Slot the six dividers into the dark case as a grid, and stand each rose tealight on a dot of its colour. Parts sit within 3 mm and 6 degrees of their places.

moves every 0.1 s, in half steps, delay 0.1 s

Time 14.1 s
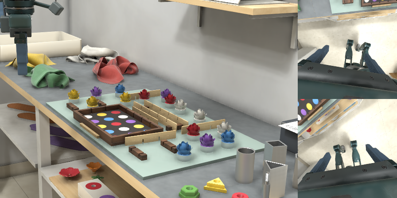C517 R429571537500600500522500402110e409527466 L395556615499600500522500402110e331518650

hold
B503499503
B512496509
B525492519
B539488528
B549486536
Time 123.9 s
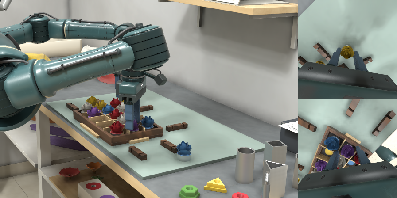C517 R493619575500600500476500403052e502549502 L484621651498600500597502475039e410566663

hold
R500484500 L501488498e502484497
R503454499 L500466496e500474496
R516440484 L504440481e505470491
R541446459 L509426457
R562468435e495494430 L516430430
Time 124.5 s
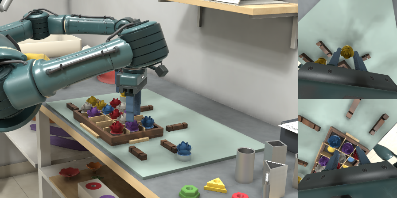C517 R494612574501600500476500403052e501546500 L484614650499600500597501475039e411561662

R572486422e495504422 L519448409
R573496420e496514425 L521468398
R575500421e493516430 L521486394
R577502422 L524494393
R576502419 L523498391
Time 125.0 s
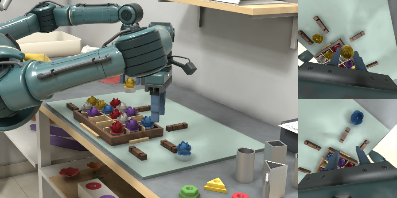C517 R512607556500600500476500403052e499548481 L489603627498600501597502475039e420555653

R564512431 L522500392
R546532450 L522502392
R525536473 L521508403e542496441
R512522488 L517516417
R503504499500500500500 L511516446
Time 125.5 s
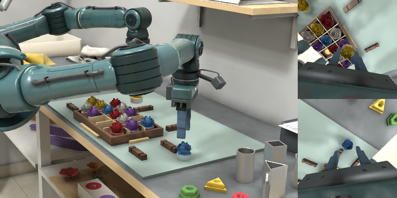C517 R526612541500600499476499403052e498554471 L495603599498600501597502475039e432554639

L505508475
hold
hold
hold
R501522498 L500522500
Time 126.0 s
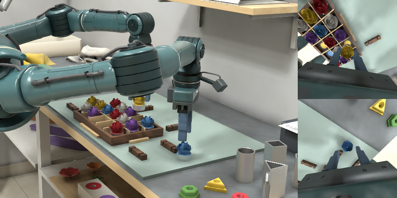C517 R526613540500600499476499403052e498554471 L497605592499600501597501475039e435555634

R501542498 L500544500
R501546498 L499556502
R502532501 L502550501
R500518500 L500540500
L500528500
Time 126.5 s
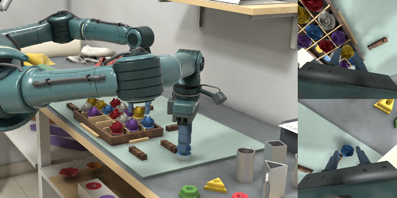C517 R527621540500600499476499403052e499557471 L497616592499600501597501475039e436560636

L498514499
L500504500
hold
hold
R500500500500500500484 L500502500500500500513
hold
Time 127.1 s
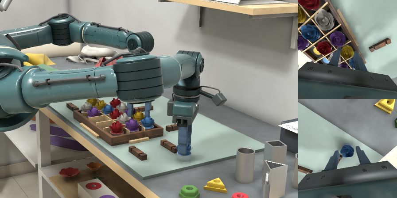C517 R527622540500600499476500403052e499557471 L497618592499600501597502475040e436562636

hold
hold
R499486502 L499482502
R496462502e496480500 L495450504e492468502
R482438515e496472507 L478442524
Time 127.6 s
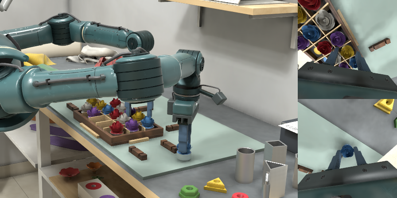C517 R526620540500600499476500403039e499557471 L497616593499600501597502475052e436562636

R461424530e496466514 L450464556
R438430549e498462527 L429492584
R423448563e501464538 L422502591
R413472567e505470547 L422506591
R410488570e505474554 L423506589
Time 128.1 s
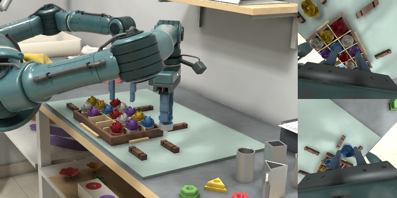C517 R511604553500600499476500403039e498547479 L480610612499600501597501475052e419557655

R408494573e504474563 L422508591
R408498573e503476569 L421508590
R409500571e500478574 L427506584
R409504571e497480580 L436504572
R416508566e493484578 L456502551
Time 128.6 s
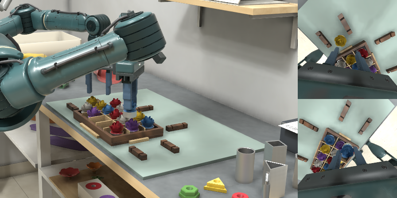C517 R487603571501600499476500403039e498541498 L461612634499600501597501475052e395559669

R430516556e492490568 L480502525
R452516537
R478508517 L501500498
hold
hold
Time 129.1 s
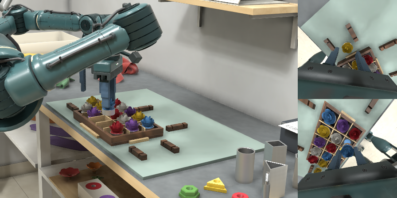C517 R476606580500600500476500403039e497539508 L458612637499600501597502475052e391560670

hold
hold
R501522498 L502522501
R501544498 L502542501
R502556501 L500546500
R502552501 L500534500
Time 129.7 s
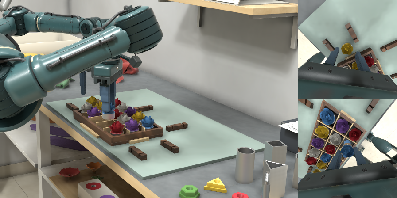C517 R476610579500600500476500403039e498541509 L458616637498600501597502475052e392562670

R500540500 L500518500
R498528499 L500506500
R500514500
hold
hold
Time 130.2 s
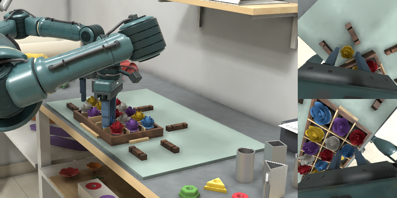C517 R476619579500600500476500403039e499546510 L458621637499600501597502475052e392564671

R500502500500500500513 L500500500500500500484
hold
hold
hold
R501484498 L500486500
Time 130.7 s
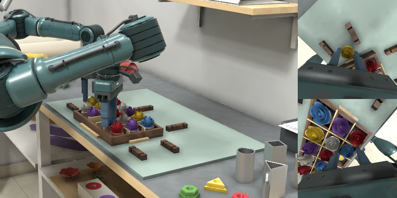C517 R476619579500600500476500403052e499546510 L458621637499600501597502475039e392564671

R502460497 L500462500
R506442478 L504434486
R514440450e494472440 L509416466
R522452424e496480414 L515418439
R527468411e497494400 L519438413e556456468
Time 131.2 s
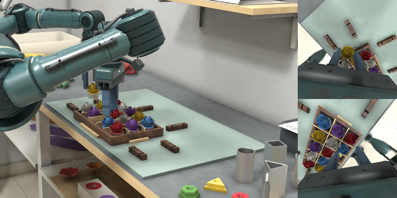C517 R478608573500600500476500403052e499542503 L460607632499600501597501475039e394559669

R527482407e494510396 L525464396e567464461
R528488405e489516393 L527484388e574472453
R528490402e482522394 L527496388
R528490402e476526395 L527504388
R524490412e474528407 L524514398
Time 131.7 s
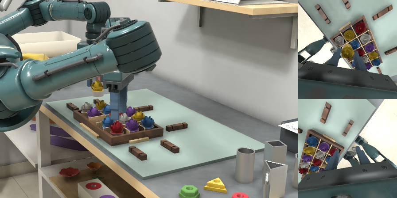C517 R485603548500600500476500403052e496544476 L466600605499600502597502475039e411550659

R522492427e474526426 L518528420
R515494451 L511532451
R507498476 L506518478
hold
hold
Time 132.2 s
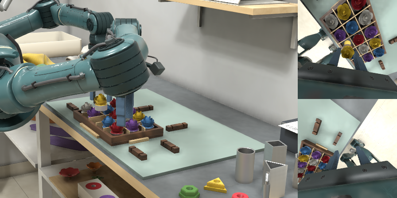C517 R489602535500600500476500403052e491549459 L470605590499600501597501475039e423551649

L499522502
L499544502
L499554502
L502550501
L502540501
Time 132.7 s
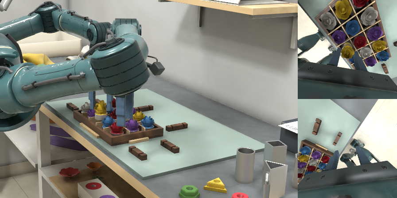C517 R489602535500600500476500403052e491549460 L470613591499600501597501475039e424554649

L500528500
L500514500
hold
hold
L500500500500500500513
hold
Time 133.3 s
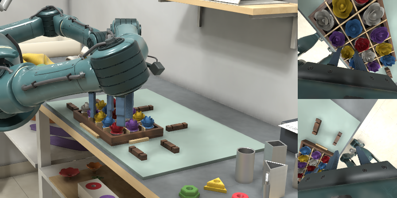C517 R489602535500600500476500403052e491549460 L470618591499600501597501475039e424558650

hold
hold
L499486502
L495458504
L482436515
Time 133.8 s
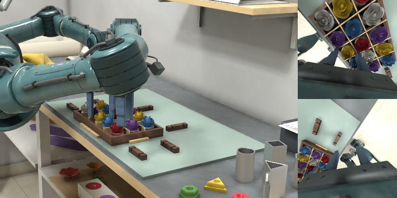C517 R489602535500600500476500403052e491549460 L470617591499600501597501475052e424557650

L462430533
L442438551e434466544
L429454560
L425464563
L424468564
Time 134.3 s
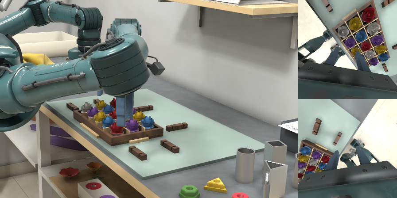C517 R489602535500600500476500403052e491549460 L457601602499600501597501475052e407550661

L431470561
L439476552
L458484535
L481492517
L495498504
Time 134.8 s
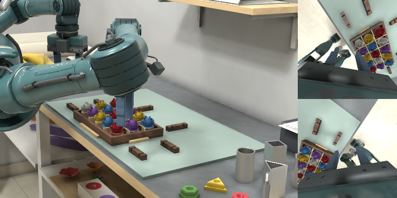C517 R489602535500600500476500403052e491549460 L442595614499600501597501475052e391550668

hold
hold
hold
hold
hold
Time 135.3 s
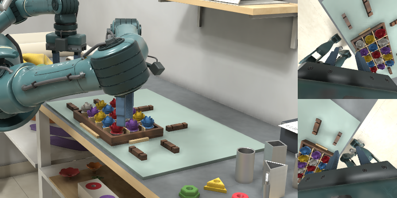C517 R489602535500600500476500403052e491549460 L442595615499600501597501475052e391550668

hold
hold
hold
hold
hold
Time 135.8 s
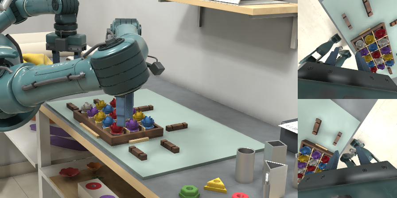C517 R489602535500600500476500403052e491549460 L442595615499600501597501475052e391550668

done
